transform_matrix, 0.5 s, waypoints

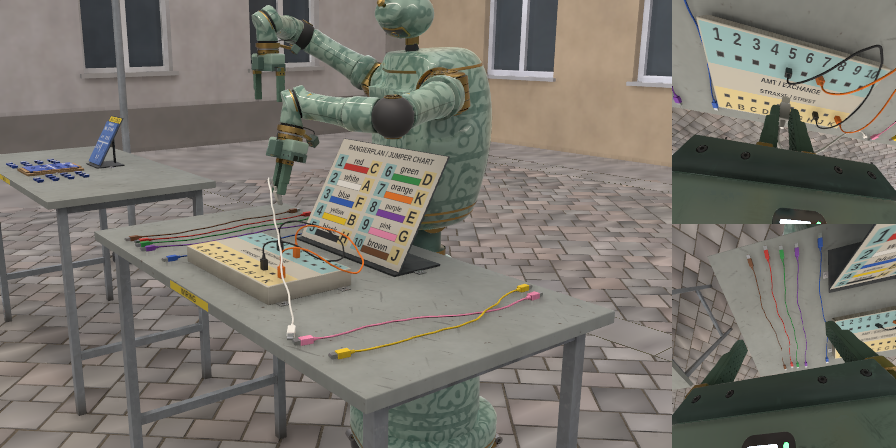R 417 -187 1234, 0 0 -100, -35 94 0, 110. L 484 233 1044, 25 11 -96, -33 94 2, 14. Base. Camera 850 1951 1395, -28 -93 -24, -96 29 -1
right matrix: -0.938 -0.346 0.005 0.417 -0.346 0.938 0.001 -0.187 -0.005 -0.001 -1.000 1.234; gripper: 0.110
left matrix: -0.910 -0.330 0.252 0.484 -0.312 0.944 0.109 0.233 -0.274 0.020 -0.962 1.044; gripper: 0.014
base: 0.000 0.000 0.000

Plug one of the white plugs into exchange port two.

right matrix: -0.938 -0.346 0.005 0.418 -0.346 0.938 0.002 -0.187 -0.005 0.000 -1.000 1.233
left matrix: -0.801 -0.329 0.500 0.517 -0.274 0.944 0.182 0.141 -0.532 0.009 -0.846 0.963; gripper: 0.000
